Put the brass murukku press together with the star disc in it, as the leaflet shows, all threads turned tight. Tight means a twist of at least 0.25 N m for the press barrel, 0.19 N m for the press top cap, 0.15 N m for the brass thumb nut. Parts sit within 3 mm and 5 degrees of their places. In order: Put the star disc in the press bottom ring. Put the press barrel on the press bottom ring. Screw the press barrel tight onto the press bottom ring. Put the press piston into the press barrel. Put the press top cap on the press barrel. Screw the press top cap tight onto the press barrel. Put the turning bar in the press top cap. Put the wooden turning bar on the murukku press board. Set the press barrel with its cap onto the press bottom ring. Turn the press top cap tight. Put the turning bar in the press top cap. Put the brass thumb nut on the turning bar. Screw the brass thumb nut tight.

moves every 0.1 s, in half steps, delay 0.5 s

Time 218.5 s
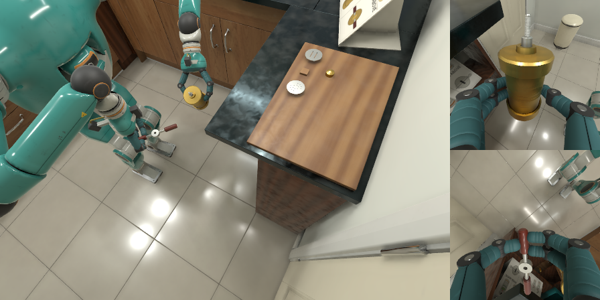C562 R429634336500600500462500593008t500486629i512510629m488511629e379589284 L459654386498564423400505507048t500532645i512467646m488467646e453589501

R590508527499492497500 L493420485473506505500
R575508522501494498500 L494436487479504505500
R554506516501496498500 L495454490483502505500
R531502509 L496470494490502503500
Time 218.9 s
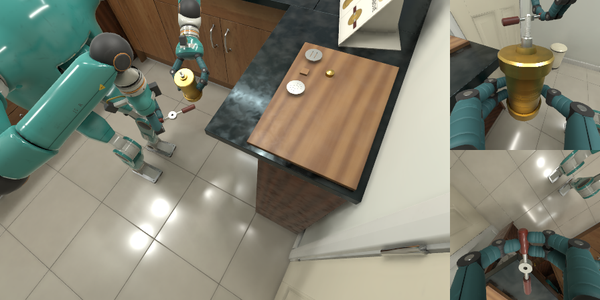C562 R448626342499600501455499589008t500486629i512510629m488511629e394584296 L457635382491546411401502511048t500532645i512467646m488467646e451589506

L496486499496502501500
hold
R499500497499500497500
R500500500 L500496500
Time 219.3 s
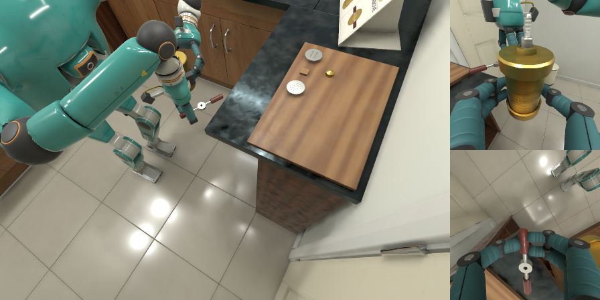C562 R464628347499600500451499587008t500486629i512510629m488511629e403584307 L456621379487531406401501514048t500532645i512467646m488467646e450594507

hold
hold
hold
B502500500
